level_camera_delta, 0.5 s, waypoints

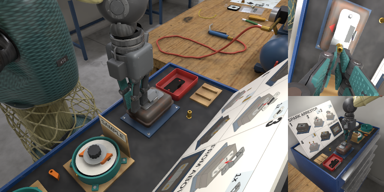R -38 346 372, 2 100 1, 78 -1 -63, 9. Camera 438, -4 67 74, 100 5 0

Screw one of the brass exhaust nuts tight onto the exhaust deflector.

R499499500499511501515
